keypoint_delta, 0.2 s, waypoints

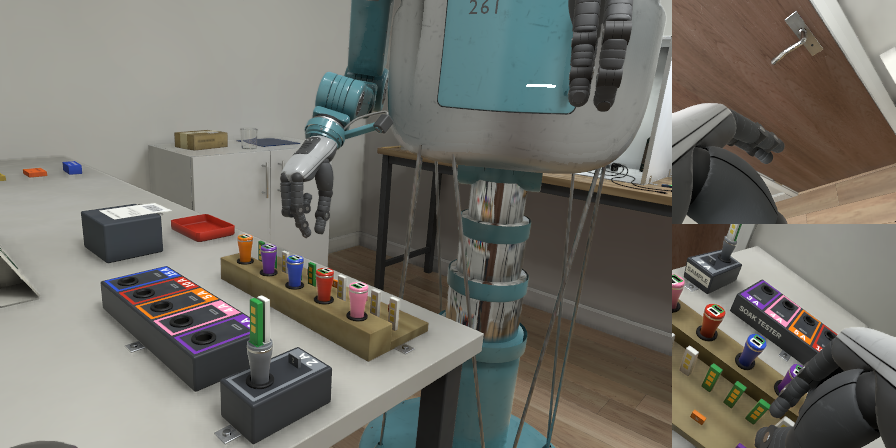R -27 220 733, 13 98 -14, -69 -1 -72, 4, tips 15 33 124, 16 60 125, 6 44 74. L 208 3 437, 0 100 0, 39 0 92, 96, tips 15 12 123, 21 -106 124, 4 -106 125. Base. Camera 313, 1 28 96, 100 -4 0

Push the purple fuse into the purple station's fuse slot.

R500505500503500503497500497t500500500i500501500m500500500 L500500500 B500500500
